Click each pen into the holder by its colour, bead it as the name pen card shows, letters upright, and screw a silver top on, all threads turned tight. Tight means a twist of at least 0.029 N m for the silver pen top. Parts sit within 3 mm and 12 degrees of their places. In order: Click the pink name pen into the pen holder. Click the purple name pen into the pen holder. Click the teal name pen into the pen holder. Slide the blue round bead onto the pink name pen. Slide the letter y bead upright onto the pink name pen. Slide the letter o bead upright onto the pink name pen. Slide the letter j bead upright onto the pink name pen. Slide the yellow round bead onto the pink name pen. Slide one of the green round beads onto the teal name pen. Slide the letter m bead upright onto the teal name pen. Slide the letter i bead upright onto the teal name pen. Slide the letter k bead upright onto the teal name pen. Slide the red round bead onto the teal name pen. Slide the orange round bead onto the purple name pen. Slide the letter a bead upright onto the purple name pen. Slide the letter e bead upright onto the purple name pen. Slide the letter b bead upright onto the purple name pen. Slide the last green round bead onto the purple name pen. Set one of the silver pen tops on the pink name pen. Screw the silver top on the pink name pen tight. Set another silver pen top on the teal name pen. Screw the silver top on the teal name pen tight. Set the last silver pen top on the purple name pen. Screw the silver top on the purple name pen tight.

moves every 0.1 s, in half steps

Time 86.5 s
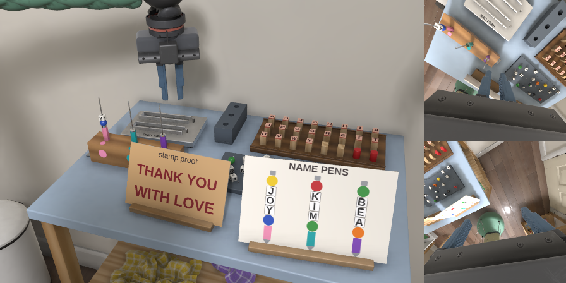C532 R586560355500600500584500446110e622533237 L479598437500600500599500511018e353535408

L574564475499478498500e582508525
L564576478499478498500e576518525
L564582476500478500500e580522526
L562578477502480499500e579522522
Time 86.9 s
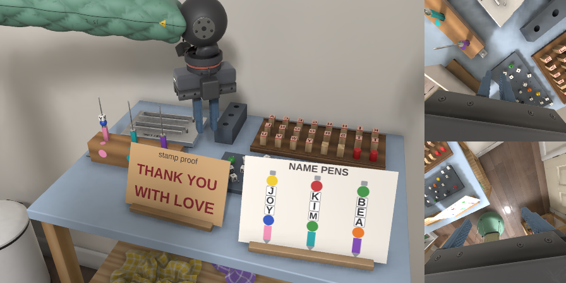C532 R586560355500600500584500446110e622533237 L495615432499600500596501528018e369536413

L562580477501482497500e583528521
L547568482499486498500
L528554489500490500500
L511530494
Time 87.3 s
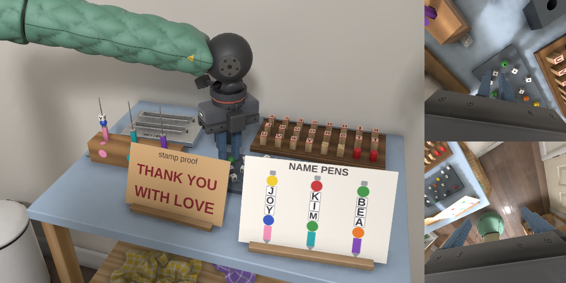C532 R587560355500600500584500446110e622533237 L504629429499600500593501537018e381541416

hold
L499498498
hold
hold
hold
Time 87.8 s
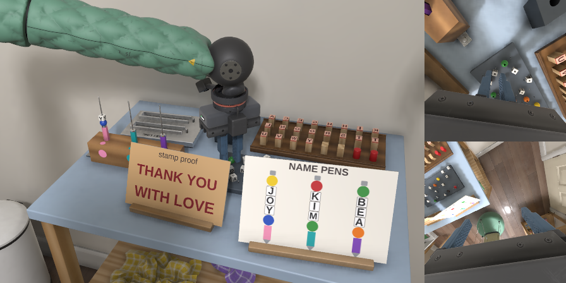C532 R587560355500600500584500446110e622533237 L504630429500600500593500537018e382541416

hold
L496496501
hold
L496498499
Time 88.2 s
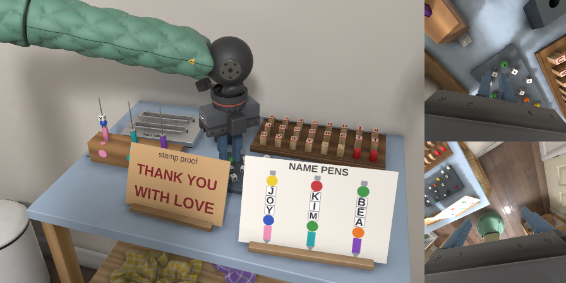C532 R587560355500600500584500446110e622533237 L504630429500600500593500537018e382541416

hold
hold
L497506499
L497516499499498498500
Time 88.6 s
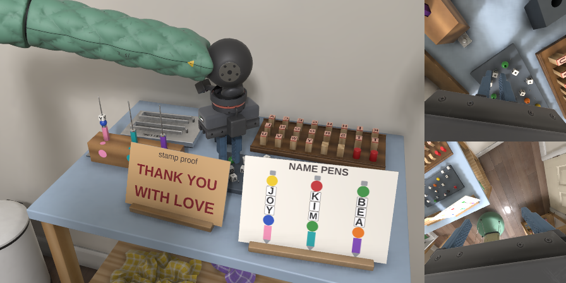C532 R587560355500600500584500446110e622533237 L504631429500600500593500537018e382542416

L497520499
L497518499500500500500
L499510498
hold
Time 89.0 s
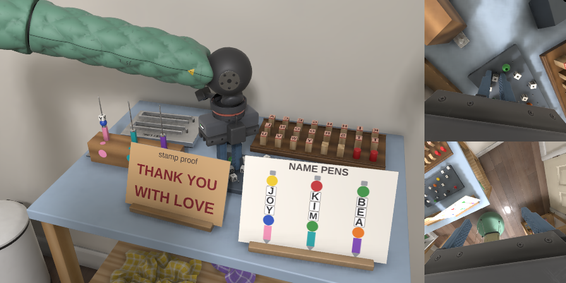C532 R587560355500600500584500446110e622533237 L504635429500600500593500537018e382544417

hold
L497496499500500500482
hold
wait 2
L498496501
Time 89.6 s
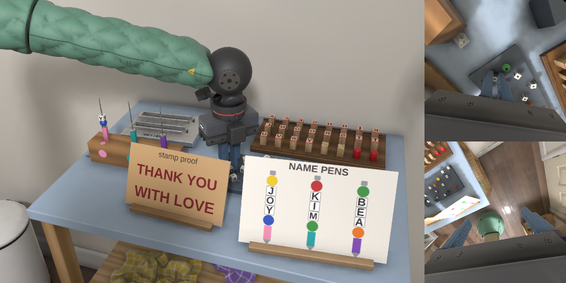C532 R587560355500600500584500446110e622533237 L504635429500600500593500537011e382544417

L497480499
L494458500502502499500e503486497
L477432506502506499500e480478492
L458414512500512500500e463478489
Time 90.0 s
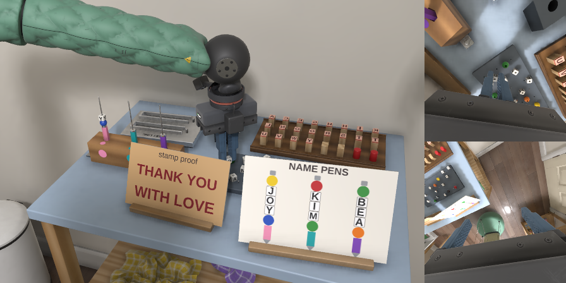C532 R587560355500600500584500446110e622533237 L502627430500600501594500535011e379540415

L443410517498518501500e451482487
L436414522498520501500e447486486
L434418522500520500500e447490486
L434416522500520500500e449490486
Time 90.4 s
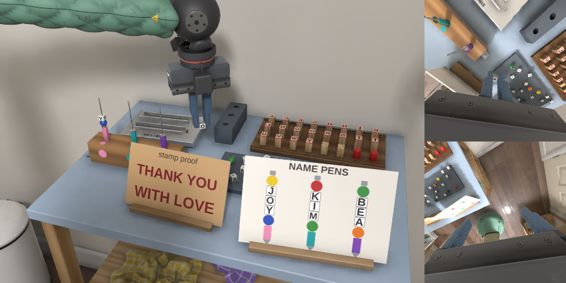C532 R586560355500600500584500446110e622533237 L490610434500600500597500523011e364536411

L429418522501522502500
L424430524501524502500
L410452528500528500500
L403480531500530500500e433522483
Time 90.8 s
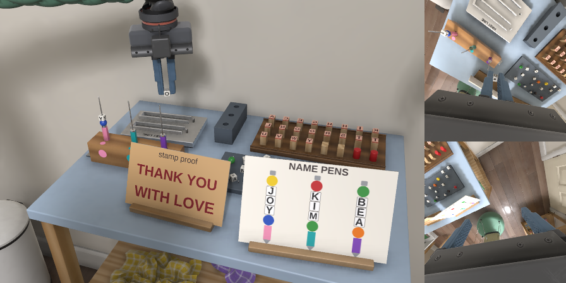C532 R587560355500600500584500446110e622533237 L471593440501600500600499503011e348536407

L396494535500532500500e432526481
L397496533501532502500e435534482
L399498532501532502500e439534481
L405500530501530502500
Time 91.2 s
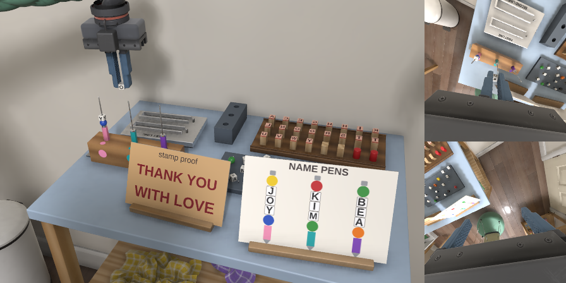C532 R586560355500600500584500446110e622533237 L449593447500600500598500478011e330543400

L425502523500524500500
L456506513500516500500
L479502505
L496498499
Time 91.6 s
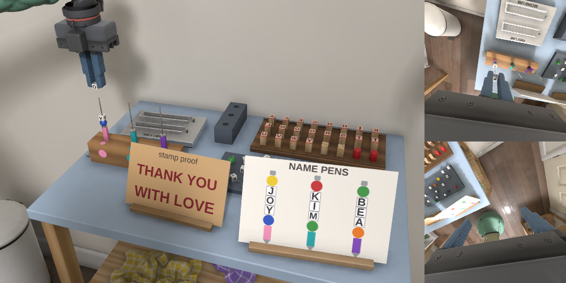C532 R586560355500600500584500446110e622533237 L437594451501600500594499466011e322548397

hold
hold
hold
hold
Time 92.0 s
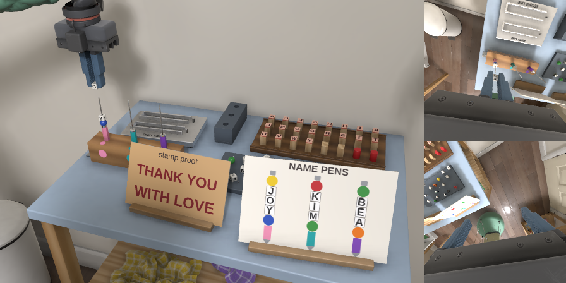C532 R586560355500600500584500446110e622533237 L437594451500600500594500466011e322548397

L501496496
L503496495
hold
hold
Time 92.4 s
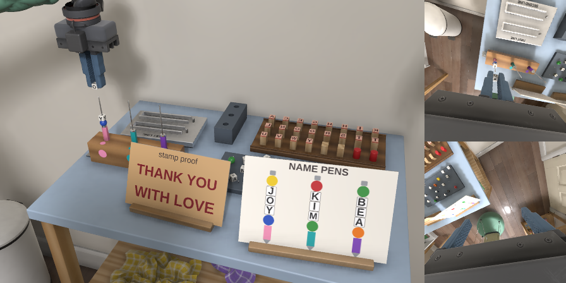C532 R586560355500600500584500446110e622533237 L437594451500600500594500466011e322548397

hold
L501510497
L501524497
L501524497
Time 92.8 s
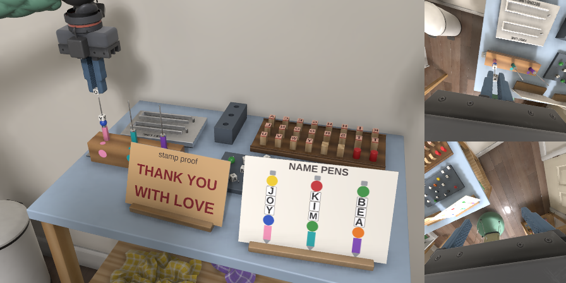C532 R586560355500600500584500446110e622533237 L437598451500600500594500466011e322549397

L501518497
L501524497e511500507
L499536496
L501536496
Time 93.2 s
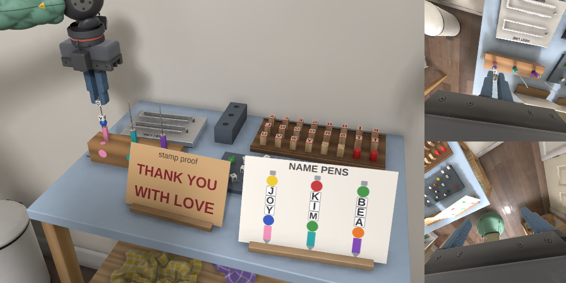C532 R586560355500600500584500446110e622533237 L437605451500600500594500466011e322551398

L501532497
L501520497
L499512498
hold
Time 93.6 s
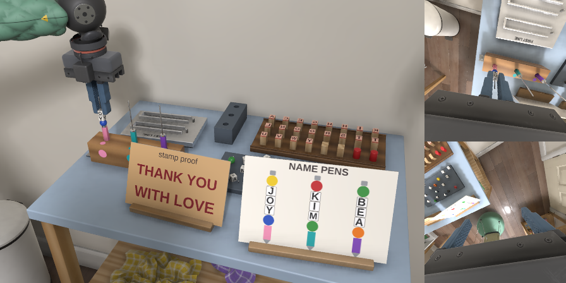C532 R586560356500600500584500446110e622533237 L437610451500600500594499466011e322553398

hold
hold
L501496496501500502510
L501496496501500502508
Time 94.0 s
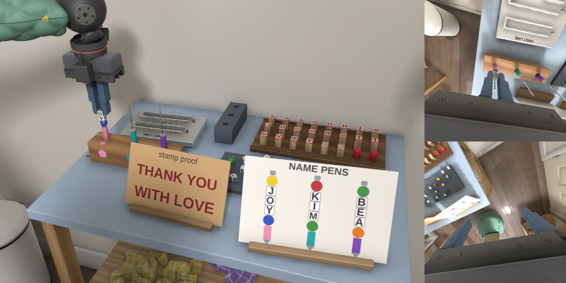C532 R586560355500600500584500446110e622533237 L437610451500600500594500466011e322553398

L501496497
hold
L501494497
L501478497
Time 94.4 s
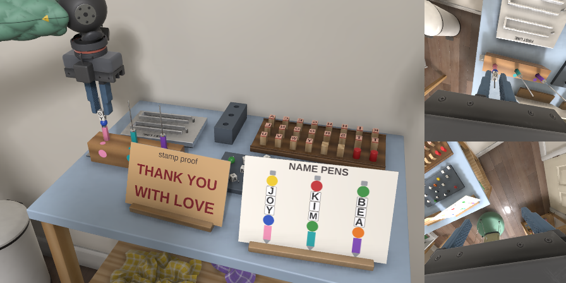C532 R586560356500600500584500446110e622533237 L437610451500600500594500466019e322553398

L501454497
L509424495e521470506
L525412492500496500500e532456508
L560432484500490500500
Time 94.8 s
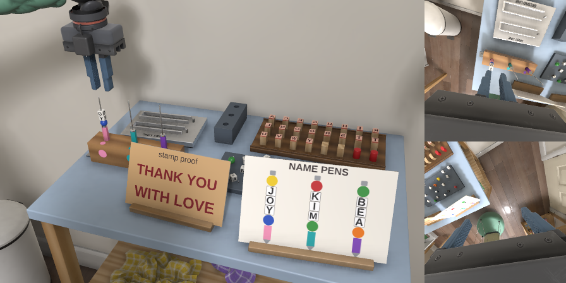C532 R586560355500600500584500446110e622533237 L441594450500600500595500468019e324547398

L592466477500484500500
L608488476500482500500
L610496475500480500500e600462534
L607498474500480500500e603464531
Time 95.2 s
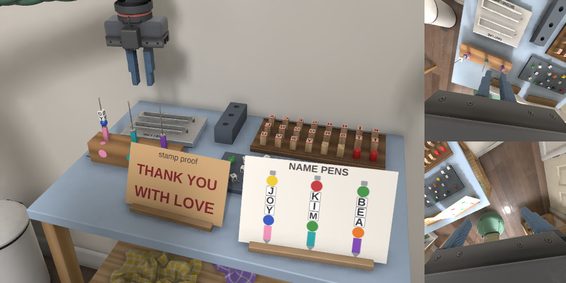C532 R586560356500600500584500446110e622533237 L465592446499600500598500482019e342538405

L605500473502482499500e603474529
L599522475501482497500e601490529
L594546477499482498500e596502529
L584566480500484500500e591512526
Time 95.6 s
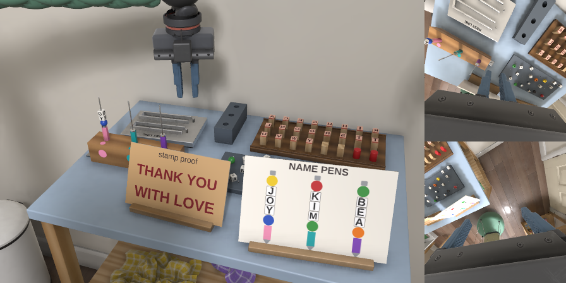C532 R586560355500600500584500446110e622533237 L486599441500600500600500495019e361535410

L578574482500486500500e589518525
L575574483499488498500e588524523
L576574481501488497500
L574578481502486499500
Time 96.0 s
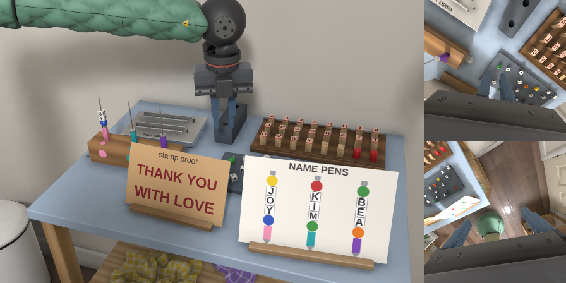C532 R587560355500600500584500446110e622533237 L502614438500600500600500504019e378538415

L568574483502488499500
L545560489499492498500e565528512
L523542494e541522507
L507518496501498497500e525518506
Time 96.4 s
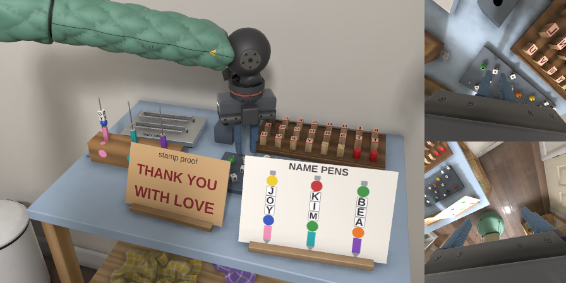C532 R587560355500600500584500446110e622533237 L513629436500600500599500511019e390542417

hold
L497496499500500500500
hold
L498500501
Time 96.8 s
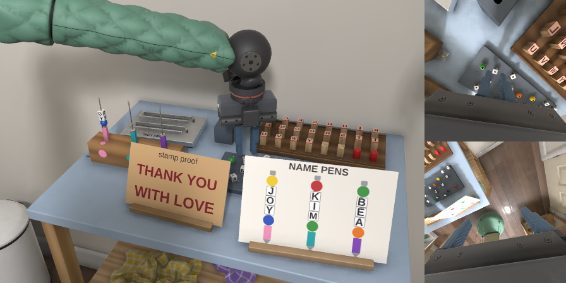C532 R587560355500600500584500446110e622533237 L513629436500600500599500511019e391543417

L498506501
L498514501500502500500
L497520499
L497520499
